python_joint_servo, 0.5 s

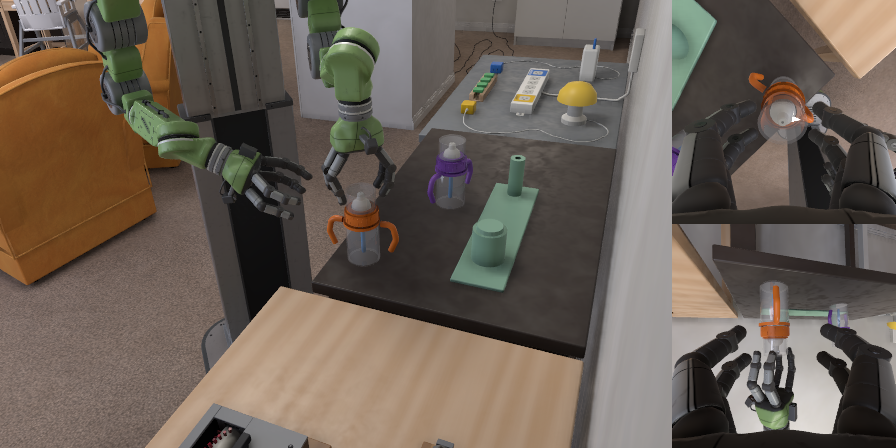R joints -16 -39 5 126 70 -61 -137, 320 39 953, 42 79 -45, -88 47 0, 82, tips 19 -49 146, 18 49 146, -18 48 147, -18 -49 146. L joints -10 -41 82 70 122 145 -141, 403 143 979, 0 0 -100, -6 -100 0, 62, tips 18 39 147, 18 -39 147, -18 -40 146, -18 39 147. Torso joints 797. Base. Camera 1322 -171 1516, -81 23 -53, 31 95 -7
right.servo_j([-0.284, -0.672, 0.090, 2.191, 1.221, -1.073, -2.394])
right.gripper.move(0.082)
right.move_thumb(0.019, -0.049, 0.146)
right.move_index(0.018, 0.049, 0.146)
right.move_middle(-0.018, 0.048, 0.147)
right.move_ring(-0.018, -0.049, 0.146)
left.servo_j([-0.169, -0.707, 1.432, 1.220, 2.130, 2.529, -2.469])
left.gripper.move(0.062)
left.move_thumb(0.018, 0.039, 0.147)
left.move_index(0.018, -0.039, 0.147)
left.move_middle(-0.018, -0.040, 0.146)
left.move_ring(-0.018, 0.039, 0.147)
torso.move(0.797)
base.move(0.000, 0.000, 0.000)

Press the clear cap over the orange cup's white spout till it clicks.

right.servo_j([-0.285, -0.671, 0.090, 2.190, 1.221, -1.073, -2.393])
right.gripper.move(0.083)
right.move_thumb(0.019, -0.050, 0.146)
right.move_middle(-0.018, 0.049, 0.147)
left.servo_j([-0.317, -0.930, 1.346, 1.716, 2.173, 2.419, -2.256])
left.move_middle(-0.018, -0.039, 0.147)
